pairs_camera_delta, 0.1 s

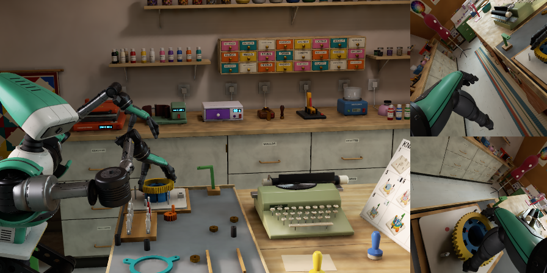R -181 174 1941, 5 97 25, 75 -21 63, 96, tips 15 -19 119, 21 113 121, 4 112 123, -12 109 121, -28 103 103. L -263 -1 2188, 2 97 22, -100 4 -7, 96, tips 15 12 123, 21 -106 124, 4 -106 125, -13 -107 122, -28 -104 102. Base. Camera 701, -2 -97 -23

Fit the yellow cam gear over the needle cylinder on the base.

R: position x=+0 y=+6 z=+0 thumb thumb_x=-2 thumb_y=+7 thumb_z=+2 index index_x=-1 index_y=-10 index_z=+4 middle middle_x=+0 middle_y=-6 middle_z=+1 ring ring_x=+0 ring_y=-3 ring_z=+1 little little_x=+0 little_y=+0 little_z=+0 | base forward=+0 left=+0 turn_left=+0.0
